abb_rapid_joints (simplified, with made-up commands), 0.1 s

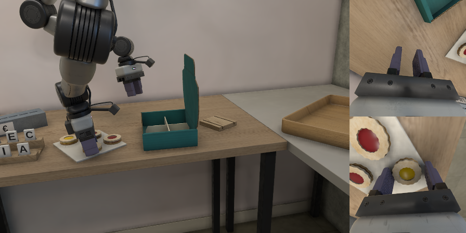R joints -18 16 -85 81 -30 -66 103, -68 -28 823, 17 -1 -98, -10 -100 0, 67. L joints -37 22 -19 114 13 -61 -37, 138 195 914, 11 -20 -97, -87 -49 0, 26. Torso joints 652. Base. Camera -139 -894 1181, 35 88 -32, 92 -39 -4
T_ROB_R: MoveAbsJ [-18.4,15.8,-84.6,80.9,-29.5,-66.4,102.8], v10, fine, tool0;
T_ROB_R: g_MoveTo 67.1;
T_ROB_L: MoveAbsJ [-37.3,21.6,-19.3,114.2,12.8,-61.3,-36.7], v10, fine, tool0;
T_ROB_L: g_MoveTo 26.5;
Set_torso [652.4];
Set_base [0.0,0.0,0.0];

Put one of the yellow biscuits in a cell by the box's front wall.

T_ROB_R: MoveAbsJ [-18.5,15.8,-84.6,81.0,-29.5,-66.5,102.7], v10, fine, tool0;
T_ROB_R: g_MoveTo 64.1;
